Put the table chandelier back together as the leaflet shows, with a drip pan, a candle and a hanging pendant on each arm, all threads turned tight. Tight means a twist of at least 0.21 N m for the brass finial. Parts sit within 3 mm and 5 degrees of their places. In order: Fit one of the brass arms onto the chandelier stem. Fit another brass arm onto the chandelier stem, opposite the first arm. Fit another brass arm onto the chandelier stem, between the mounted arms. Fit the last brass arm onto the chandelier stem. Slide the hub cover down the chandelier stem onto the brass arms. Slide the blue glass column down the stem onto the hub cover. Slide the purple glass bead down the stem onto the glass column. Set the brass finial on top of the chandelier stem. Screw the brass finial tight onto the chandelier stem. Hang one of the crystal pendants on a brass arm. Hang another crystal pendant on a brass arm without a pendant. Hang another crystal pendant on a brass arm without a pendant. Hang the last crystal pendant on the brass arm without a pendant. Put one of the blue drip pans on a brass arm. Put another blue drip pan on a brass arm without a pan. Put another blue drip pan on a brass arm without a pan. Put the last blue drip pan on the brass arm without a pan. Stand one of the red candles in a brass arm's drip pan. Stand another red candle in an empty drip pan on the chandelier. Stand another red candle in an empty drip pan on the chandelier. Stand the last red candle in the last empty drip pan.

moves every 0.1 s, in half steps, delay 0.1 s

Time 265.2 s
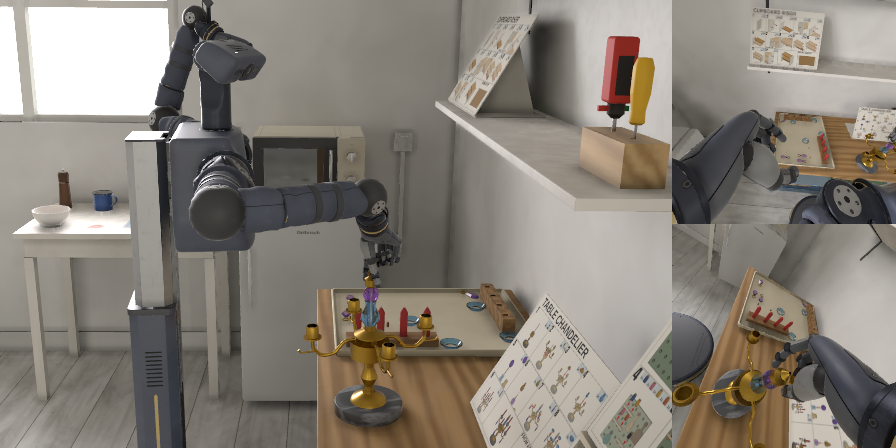C515 R522627625499600498531502595004t498534624i531561625m507545569r490542562l478541556e452575558 L438532791525577441407500462027t515482624i515424625m506456574r490460566l479461559e375570812

Rt509506500i495492498
Rt509505500i495493498
Rt510505499i495494497
Rt510505499i494494497
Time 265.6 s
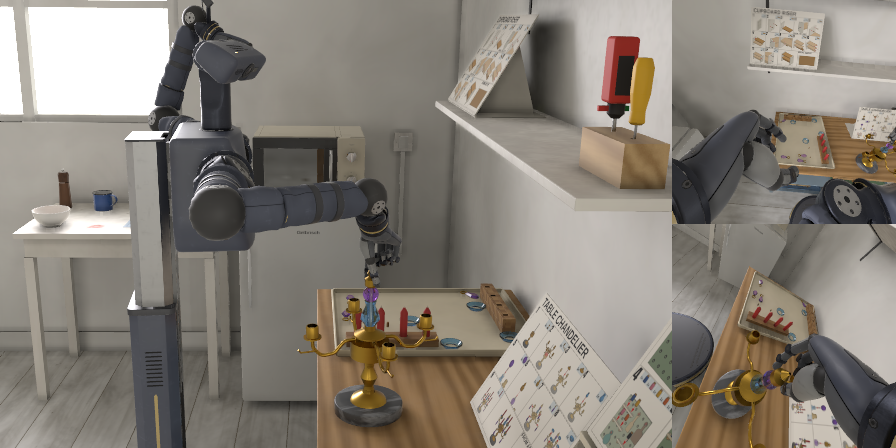C515 R522627625499600498531502595003t501534624i528561625m507545569r490542562l478541556e452575558 L438532791525577440407500462027t515482624i515424625m506456574r490460566l479461559e375570812

Rt511505498i494494497
Rt511506498i493493497
Rt512508497i494492497
Ri494492497
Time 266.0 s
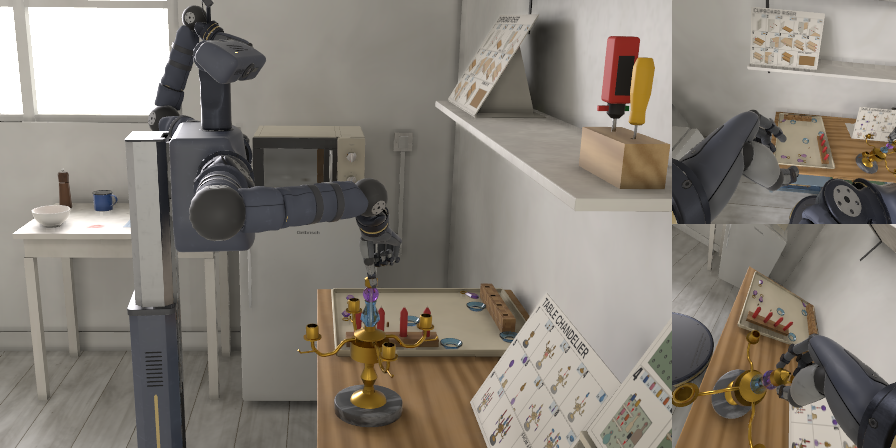C515 R522627625499600498531502595010t508530624i521565625m507545569r490542562l478541556e452575558 L438532791525577441407500462027t515482624i515424625m506456574r490460566l479461559e375570812

Rt509510497
Rt504500500i497501500
Rt502497500i499504500
Rt501496500i500504500
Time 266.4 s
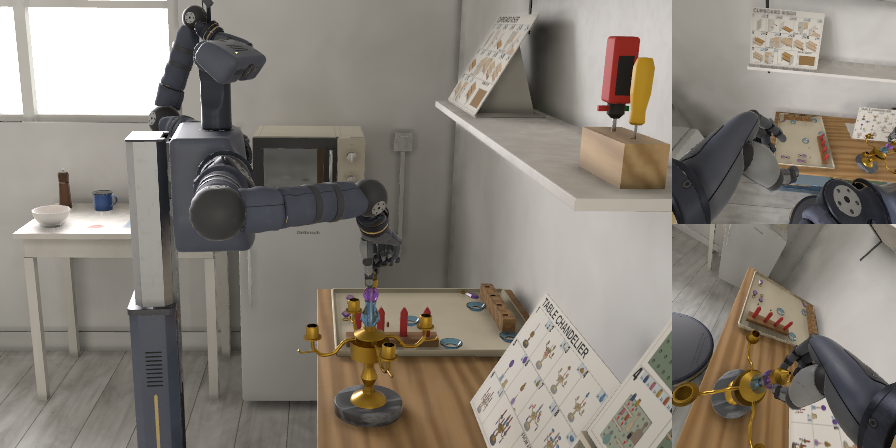C515 R522627625499600498531502595014t514527624i515567625m507545569r490542562l478541556e452575558 L438532791525577441407500462027t515482624i515424625m506456574r490460566l479461559e375570812

R498500501t497498500i504503500
Rt490501500i510499500
Rt485505500i514495500
Rt486508500i513492500
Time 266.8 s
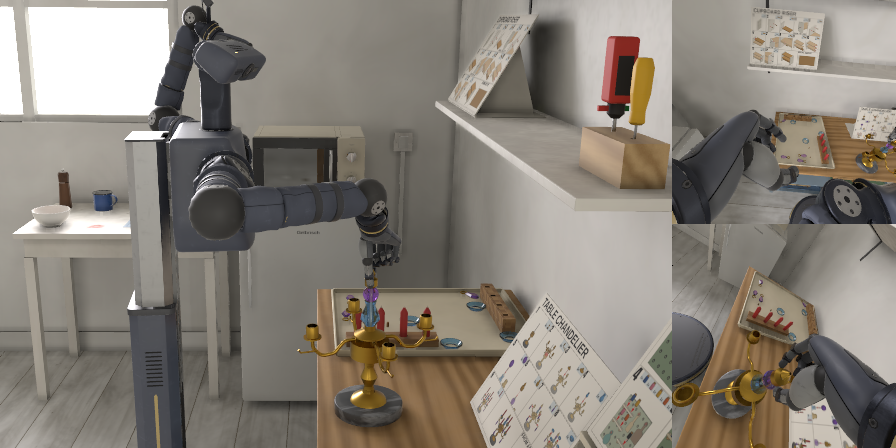C515 R521627625499600498531502595017t508525624i522569625m507545569r490542562l478541556e452575558 L438532791525577441407500462027t515482624i515424625m506456574r490460566l479461559e375570812

Rt493508500i506492500
Rt502510499i499491499
Rt507511499i494490498
Rt509507500
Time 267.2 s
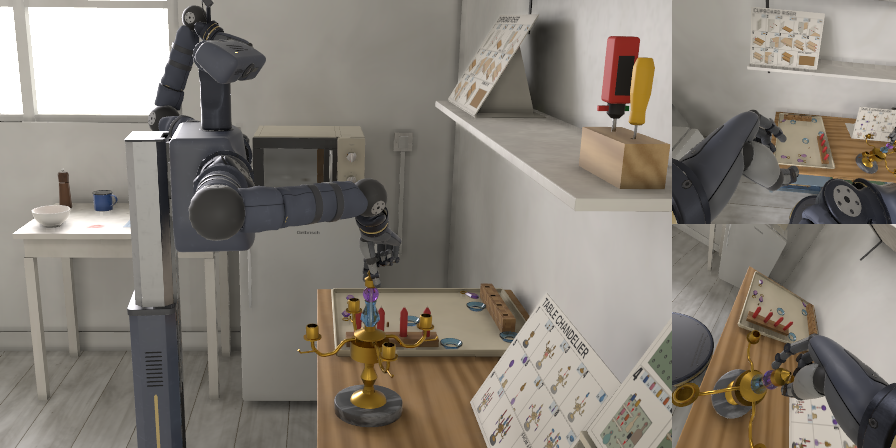C515 R521627625499600498531502595002t500535624i530559625m507545569r490542562l478541556e452575558 L438532791525577441407500462027t515482624i515424625m506456574r490460566l479461559e375570812

Rt509506500i495493498
Rt509505499i495494497
Rt510505498i495494497
Rt511506498i494494497
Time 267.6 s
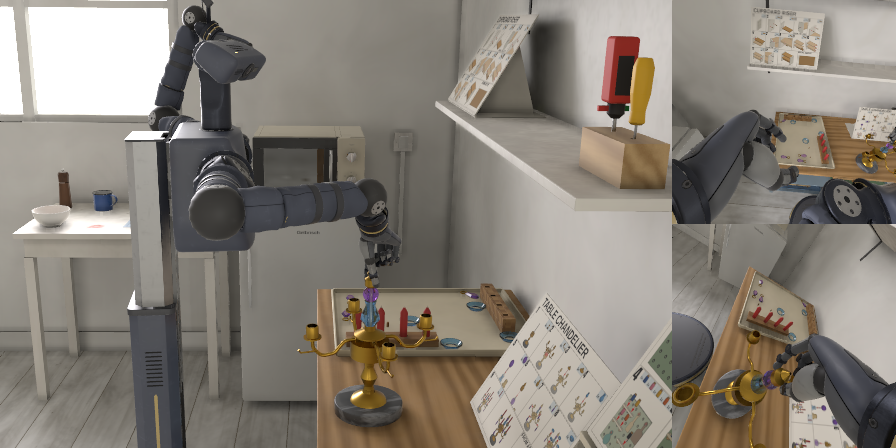C515 R521627625499600498531502595005t502533624i527561625m507545569r490542562l478541556e452575558 L438532791525577441407500462027t515482624i515424625m506456574r490460566l479461559e375570812

Rt511506498i493494497
Rt511507498i493493497
Rt511509497i494492497
Rt510510497i496491497
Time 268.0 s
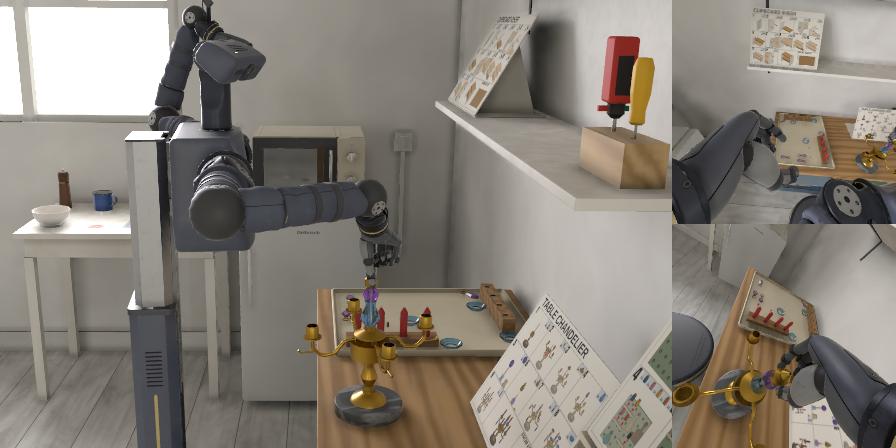C515 R521627625499600498531502595011t508529624i520565625m507545569r490542562l478541556e452575558 L438532791525577441407500462027t515482624i515424625m506456574r490460566l479461559e375570812

Rt505500500i496501500
Rt503498500i498503500
Rt501496500i499505500
Rt499497500i502503500
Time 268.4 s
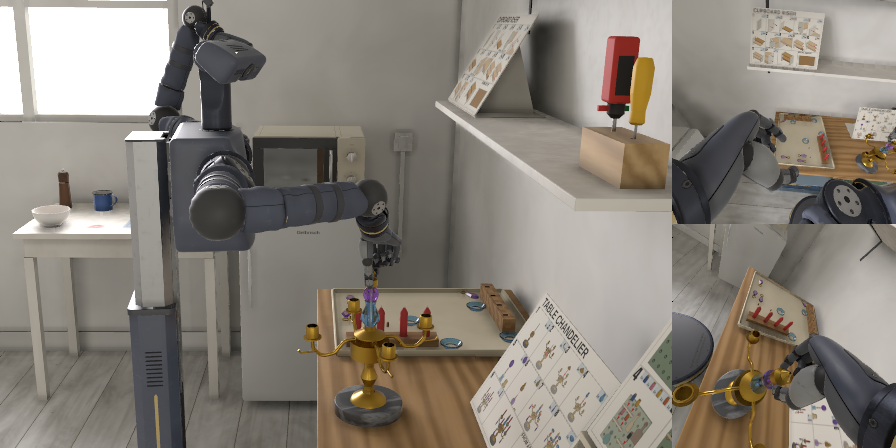C515 R522627625499600498531502595015t514526624i515568625m507545569r490542562l478541556e452575558 L438532791525577441407500462027t515482624i515424625m506456574r490460566l479461559e375570812

Rt493500500i508501500
Rt487504500i513496500
Rt485508500i514493500
Rt490508500i509492500
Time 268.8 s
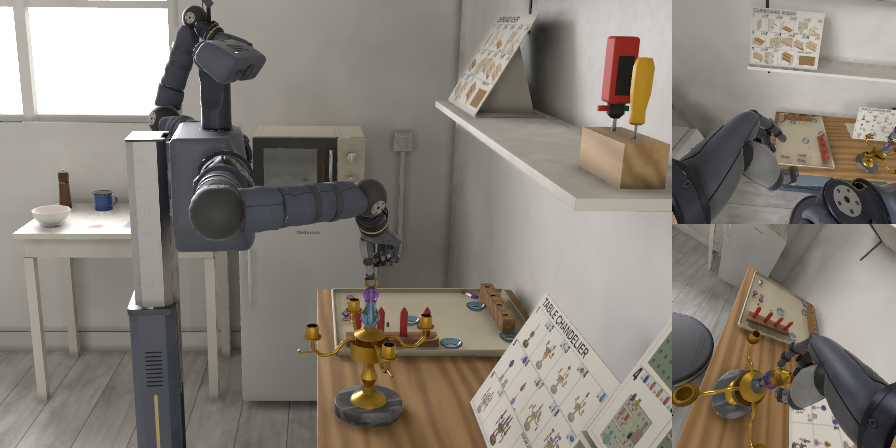C515 R521627625499600498531502595015t505526625i525568625m507545569r490542562l478541556e452575558 L438532791525577441407500462027t515482624i515424625m506456574r490460566l479461559e375570812

Rt499509499i502492499
Rt506510499i496490498
Rt509511498i494490497
Rt509506499i495493498
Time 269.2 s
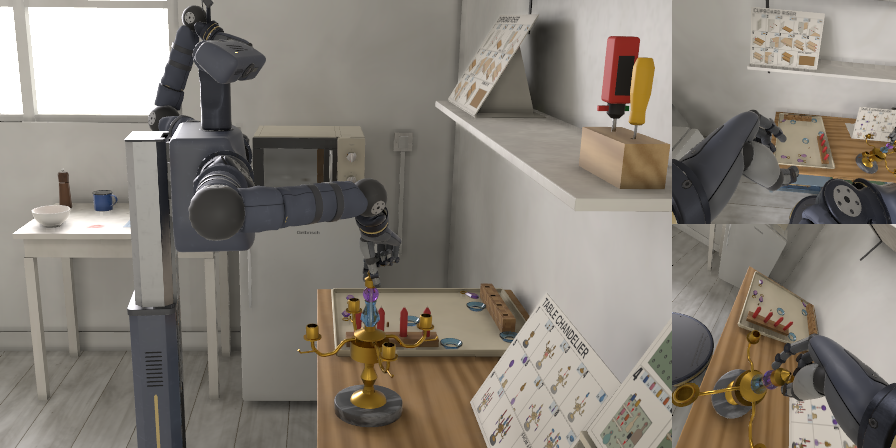C515 R521627625499600498531502595002t500535624i530559625m507545569r490542562l478541556e452575558 L438532791525577441407500462027t515482624i515424625m506456574r490460566l479461559e375570812

Ri495494498
Rt509505500i494494498
Rt510505499i494494498
Rt511506498i493494497
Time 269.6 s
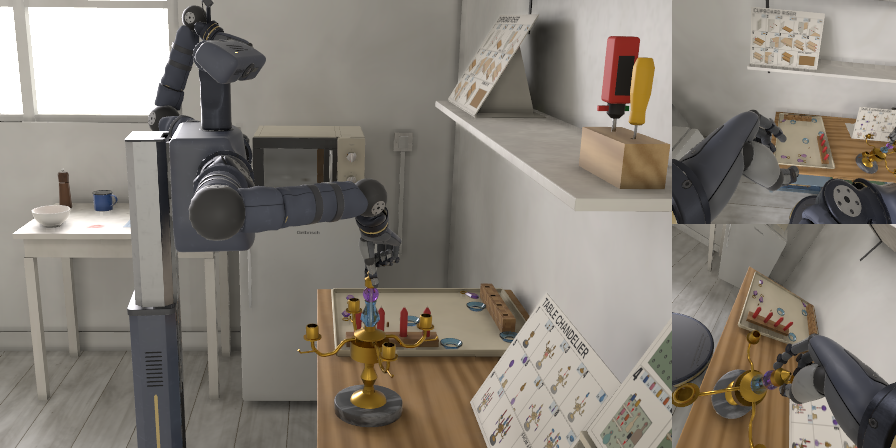C515 R521627625499600498531502595005t502533624i527561625m507545569r490542562l478541556e452575558 L438532791525577441407500462027t515482624i515424625m506456574r490460566l479461559e375570812

Rt511507497i493493497
Rt511508497i493493497
Rt510510497
Ri497491497
